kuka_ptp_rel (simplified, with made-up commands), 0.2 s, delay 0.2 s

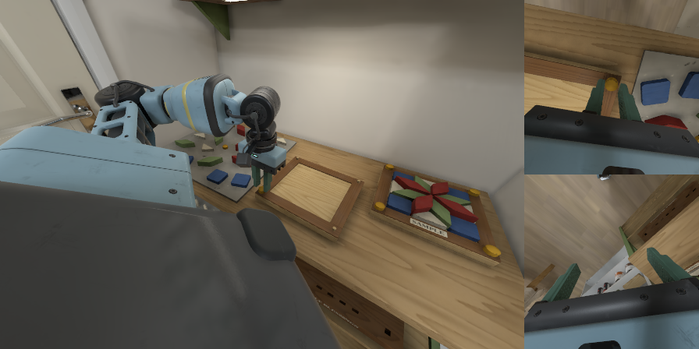R joints 158 35 -86 108 -56 102 -102, 412 -132 1062, 0 0 -100, 0 100 0, 110. L joints 97 101 -54 137 -80 92 -112, 316 421 873, 1 0 -100, -51 86 0, 23. Torso joints 292. Base. Head 68 39. Camera 181 80 1204, 29 72 -63, 93 -37 0

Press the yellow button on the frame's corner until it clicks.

L: PTP_REL {A1 -0.10, A2 0.03, A3 -0.08, A4 0.05, A5 -0.11, A6 -0.15, A7 0.01}
L: GRIP(0.0)
